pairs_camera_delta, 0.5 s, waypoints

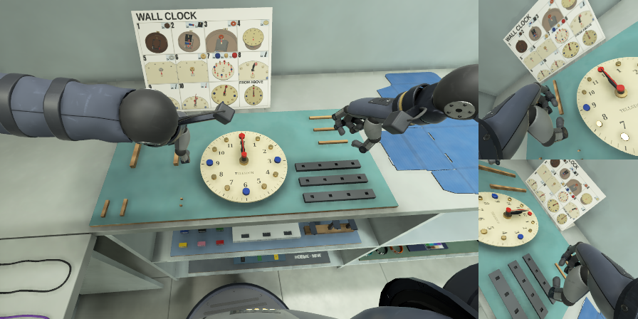R 250 -44 505, 0 60 80, -48 -70 52, 14, tips 17 27 106, 17 67 108, 7 43 74, -10 41 66, -22 39 60. L -124 -22 505, 0 60 80, 20 78 -59, 13, tips 17 -27 106, 18 -67 108, 6 -44 74, -10 -40 64, -21 -40 59. Camera 519, 0 -60 -80

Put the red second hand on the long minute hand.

R: position x=+0 y=+0 z=+0 rotation rx=+0.1 ry=+0.1 rz=+0.0 grip=+1 thumb thumb_x=+0 thumb_y=+0 thumb_z=+0 index index_x=+0 index_y=+0 index_z=+0 middle middle_x=+0 middle_y=+0 middle_z=+0 ring ring_x=+0 ring_y=+0 ring_z=-1 little little_x=+0 little_y=+0 little_z=+0 | L: position x=-92 y=+4 z=-17 rotation rx=+0.1 ry=+18.4 rz=+24.7 grip=+1 thumb thumb_x=+0 thumb_y=+0 thumb_z=+0 middle middle_x=-1 middle_y=+0 middle_z=+0 ring ring_x=+0 ring_y=+0 ring_z=+2 little little_x=+0 little_y=+0 little_z=+0
